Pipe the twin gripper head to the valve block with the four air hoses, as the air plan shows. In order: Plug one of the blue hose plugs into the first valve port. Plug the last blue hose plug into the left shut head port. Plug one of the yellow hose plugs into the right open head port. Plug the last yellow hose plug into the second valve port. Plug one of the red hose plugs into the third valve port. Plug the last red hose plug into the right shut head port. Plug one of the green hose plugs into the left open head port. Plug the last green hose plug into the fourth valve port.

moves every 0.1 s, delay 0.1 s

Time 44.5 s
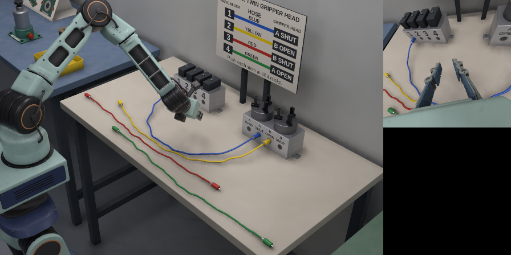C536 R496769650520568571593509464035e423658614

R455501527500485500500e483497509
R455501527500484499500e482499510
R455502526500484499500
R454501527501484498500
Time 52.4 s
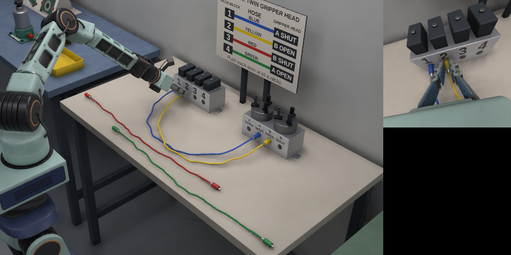C536 R487780707556567549565500424014e392677637

R501499501
R500500500
hold
R500500500
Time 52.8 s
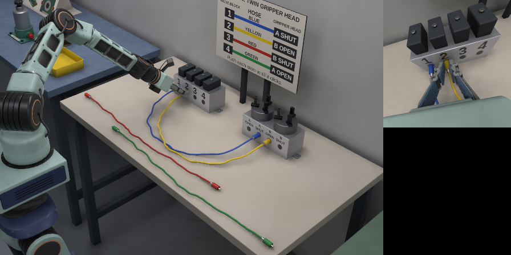C536 R487780707557566550566500425014e390678637

hold
hold
R500500500500500500522
hold
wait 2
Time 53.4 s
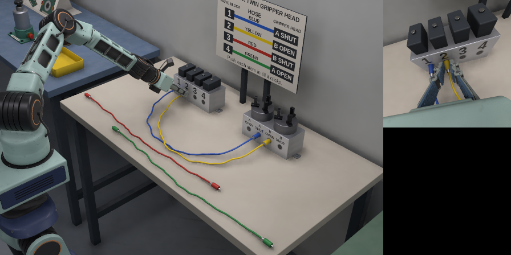C536 R487780707557566550566500425021e390678637

hold
hold
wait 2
R494491495
R486482490500499500500
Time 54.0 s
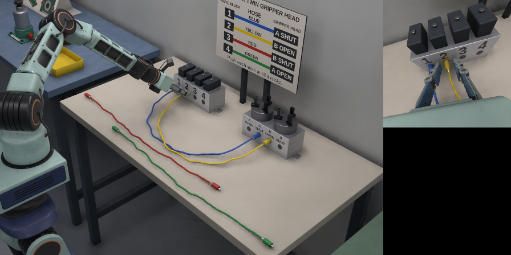C536 R487780707557566550566500425036e390678637

R476477489500495499500
R471478490501490499500
R469483493501486499500
R469491497501483499500
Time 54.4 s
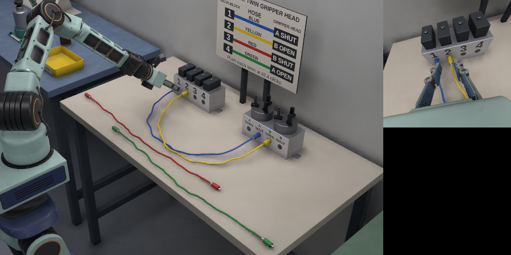C536 R478771703553565555571500430036e380669635

R469497501501482499500
R469500502501482500500
R468502503501482500500
R468502503501482500500
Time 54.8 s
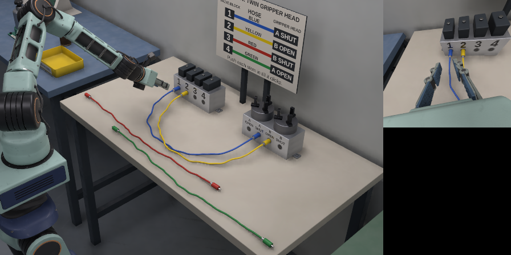C536 R464768702538563567587500451036e375666634

R469502503501482500500
R469502502501481500500
R469502502501481500500
R469502502501482501500
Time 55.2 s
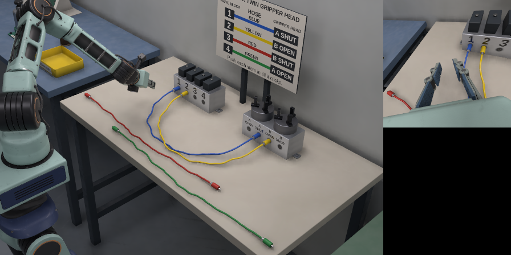C536 R450769703519562576597500476036e375666634

R468501502500482501500
R469501502500482500500
R468501503500481500500
R469502502499482501500
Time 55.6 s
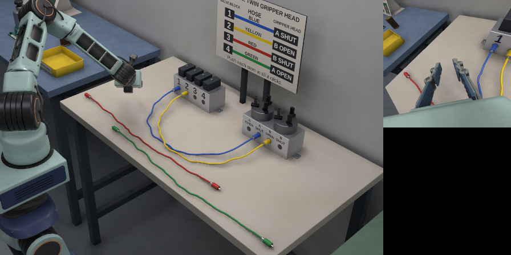C536 R436769704498561579600500503036e376666634

R469502502499482501500
R468501502499482500500
R468501502499482500500
R468501502499482500500
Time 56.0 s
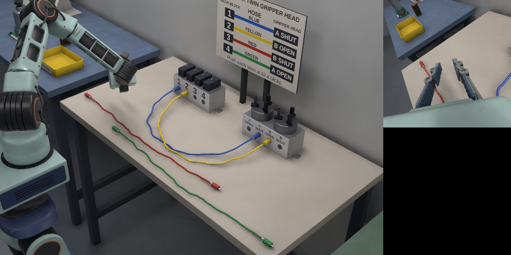C536 R422770705477562575596500530036e377667634

R469502502499482500500
R469503503499482499500
R468508504498483499500
R468513505498485500500
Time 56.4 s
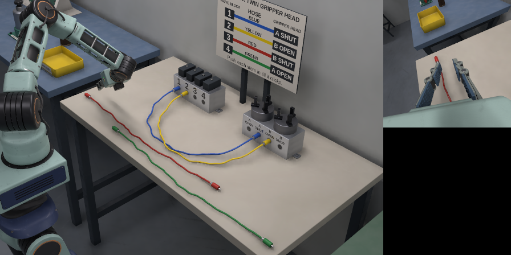C536 R409771706459564565584500554036e376669635

R477516505500491500500
R487516505
R494510503
R499504501500500500500
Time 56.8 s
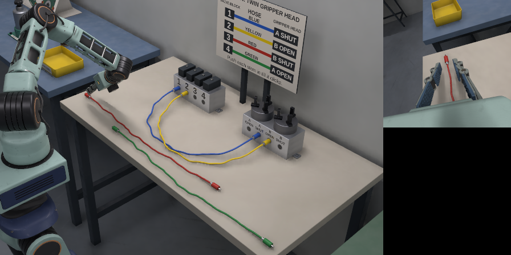C536 R398777708450564558575500566036e375674637

R501500500
hold
R499500501
R495506506
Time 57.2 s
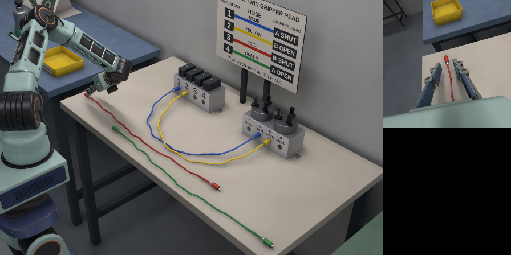C536 R398778708450564558575500566036e375675637

R489512511500499500491
R486516515
R486516515e493515504
R490514511e494515504
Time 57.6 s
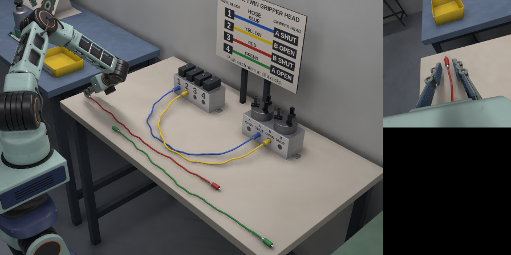C536 R394783713449564557575500567029e374679639

R493511507
R497506504
R499502501
hold
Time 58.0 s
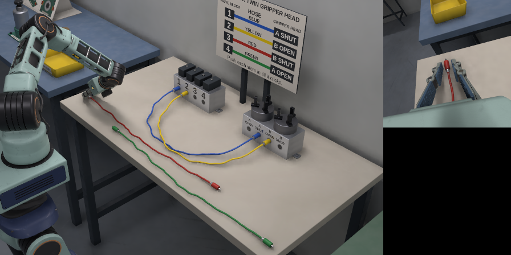C536 R391787716449564557575500567027e372683640

R500500500500500500473
hold
hold
hold
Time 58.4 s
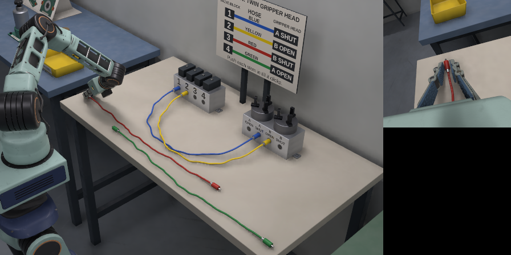C536 R391787716449564557575500567015e372683640

hold
hold
hold
hold
R501488500
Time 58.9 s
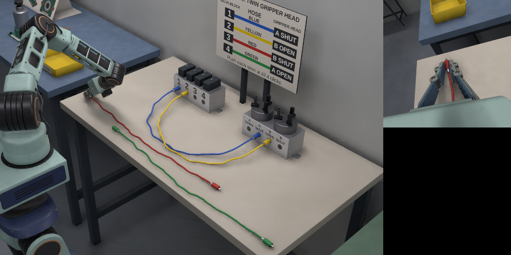C536 R391787716449564557575500567014e372683640

R503477499499502500500
R511469496498506499500
R520468493498511498500
R530476490498515498500
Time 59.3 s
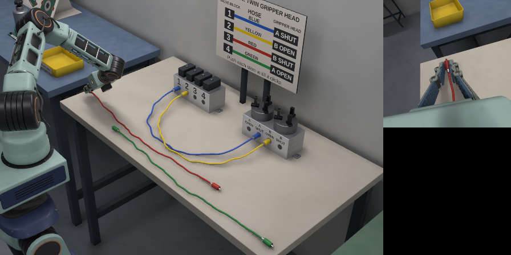C536 R393779716452565559578500563014e371676638

R535487489497517498500
R537496489497518499500
R538500488497518499500e498493497
R539500487497519499500e498496498
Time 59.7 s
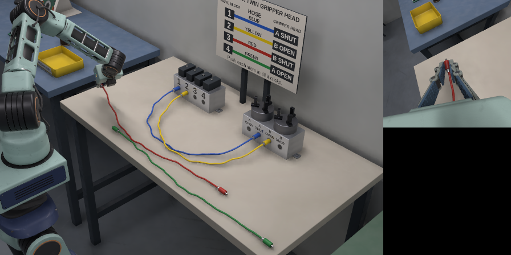C536 R407772711469569566591500542014e370667634

R538501487497519499500
R539501487498519499500
R538500487499518499500
R538500487499518499500
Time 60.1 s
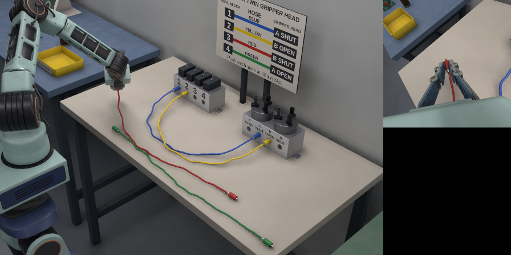C536 R424772705489572569599501515014e370665633

R538500487499519499500
R538500487500519500500
R538500487500519500500e502503501
R538500487501518499500
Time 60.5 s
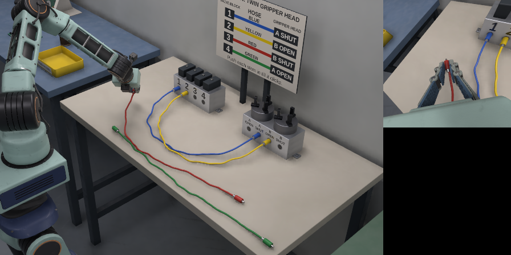C536 R441772700509572569599501487014e372664633

R537500487501518499500
R538500487502519499500
R538500487502519498500
R537500487503518498500
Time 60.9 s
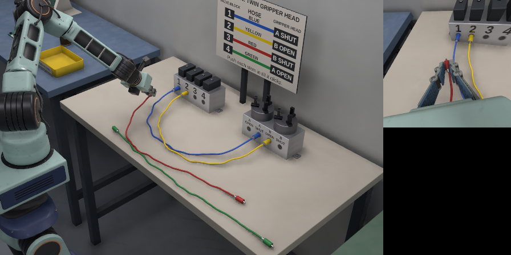C536 R458773694528571565591501460014e374665634

R538501487503518498500
R539503489503519497500
R540506493502519497500
R537512503502514497500
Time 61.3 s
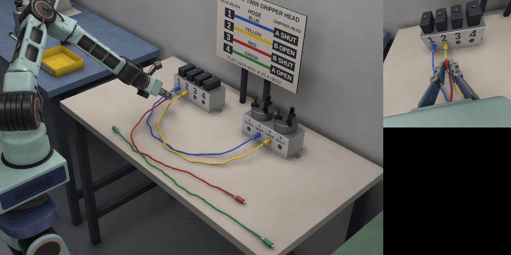C536 R475773689547567557577501436014e376670636

R532517512501509498500
R524514514501505499500
R516508513
R508502508
